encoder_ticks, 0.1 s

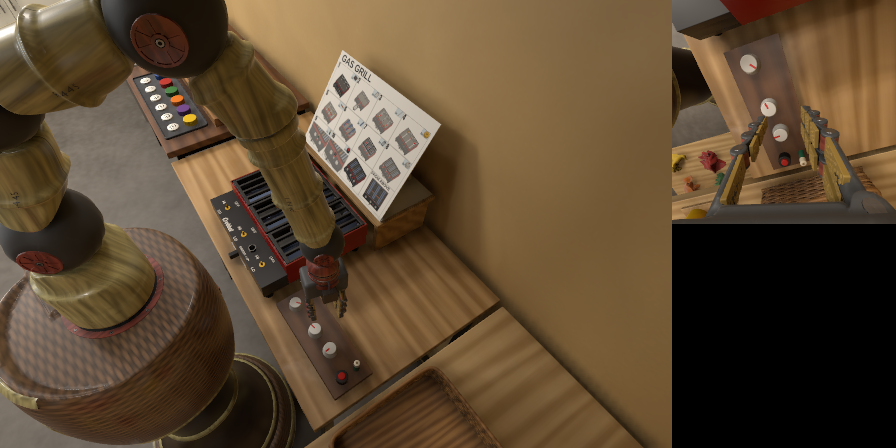R joints 38 11 51 104 2 13 77, 347 -246 120, 1 1 -100, 89 -47 0, 50. Torso joints 395. Base. Camera 79 -542 946, 45 43 -78, 69 -72 0
2484,2178,2629,3233,2073,2198,2927,50,395,0,0,2048

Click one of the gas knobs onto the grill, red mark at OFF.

2552,2207,2642,3213,2040,2170,3088,50,395,0,0,2048
